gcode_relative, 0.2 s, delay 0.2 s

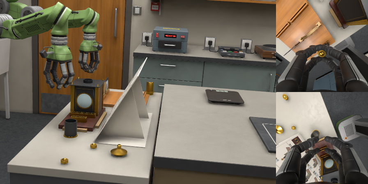R 458 -354 200, 0 0 -100, -91 42 0, 14, tips 18 -15 147, 18 15 147, -18 14 146, -18 -15 147. L 467 117 166, 0 1 -100, -65 -76 -1, 0, tips 19 4 145, 18 -5 146, -18 -5 146, -18 4 146. Base. Camera 863 -1706 543, -8 97 -25, 99 9 6

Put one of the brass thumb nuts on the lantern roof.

T1 G91 G1 X0.0 Y0.0 Z0.0 A0.0 B0.0 C0.0 S14.3
T2 G91 G1 X-5.0 Y-47.2 Z7.4 A0.2 B0.3 C5.4 S0.0
